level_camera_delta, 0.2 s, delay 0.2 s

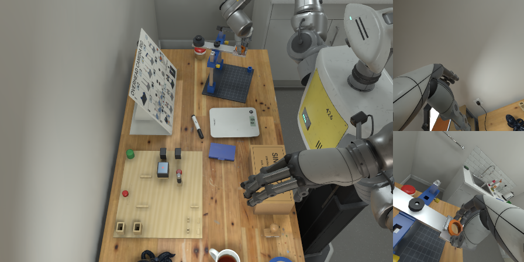R 198 996 1199, 4 100 -1, 36 -1 93, 34, tips 14 23 134, 26 75 136, 6 73 135, -12 47 60. L 145 570 279, -48 87 -11, 86 49 15, 104, tips 9 10 133, 25 -112 135, 6 -113 135, -11 -113 131. Base. Camera 1229, 0 81 59, 100 0 0

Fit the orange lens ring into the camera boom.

R500501500500500500502t500499500i500501500m500501500r500500500 L500500500 B500500500
